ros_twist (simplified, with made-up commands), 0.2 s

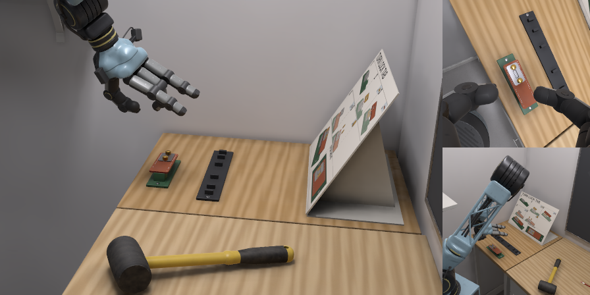R 584 153 144, 51 14 -85, 64 -72 26, 45, tips 0 -35 158, 30 122 159, 0 33 160, -30 124 157. Camera 405 -1407 604, 21 92 -33, 98 -20 4

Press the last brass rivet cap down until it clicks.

twist: {linear: {x: -0.007, y: 0.002, z: 0.011}, angular: {x: -0.01, y: -0.06, z: 0.00}}
gripper: {position: 0.045}
thumb: {thumb_x: 0.000, thumb_y: 0.000, thumb_z: 0.000}
index: {index_x: 0.000, index_y: 0.000, index_z: 0.000}
middle: {middle_x: 0.000, middle_y: 0.000, middle_z: 0.000}
ring: {ring_x: 0.000, ring_y: 0.000, ring_z: 0.000}
